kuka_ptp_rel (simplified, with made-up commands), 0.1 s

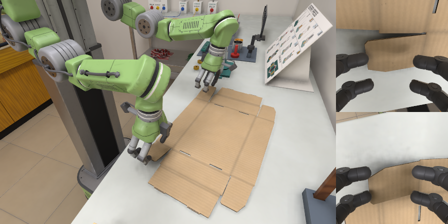R joints 3 -19 76 45 129 144 32, 457 -192 884, -15 10 -98, 1 99 10, 47, tips 19 -32 131, 18 31 130, -18 32 130, -18 -36 133. L joints 3 -18 77 43 129 143 -148, 460 196 882, -15 -10 -98, -1 -100 10, 52, tips 18 32 130, 18 -36 133, -18 -31 131, -18 31 130. Torso joints 736. Base. Camera 715 -486 1319, -43 66 -62, 85 53 -3

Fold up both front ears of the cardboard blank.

R: PTP_REL {A1 -1.06, A2 0.87, A3 -1.04, A4 2.21, A5 -3.90, A6 4.94, A7 -2.81}
R: GRIP(47.6)
L: PTP_REL {A1 -1.08, A2 -0.49, A3 2.62, A4 -1.37, A5 -0.88, A6 1.40, A7 0.12}
L: GRIP(37.6)
L: SET_index({index_x 0.0, index_y 0.9, index_z 0.1})
